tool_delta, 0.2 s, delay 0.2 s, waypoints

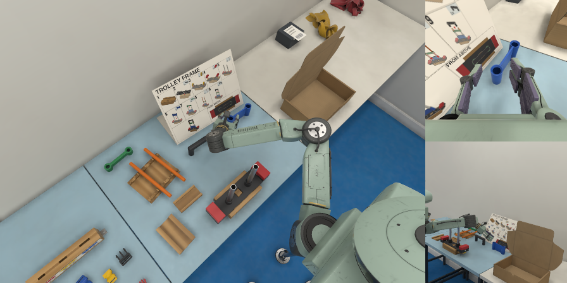R 110 1029 654, 28 54 79, 94 0 -34, 56. Base. Camera 1142, 3 89 46, 100 -3 0

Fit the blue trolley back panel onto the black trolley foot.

R497501503499500500500 B500500500
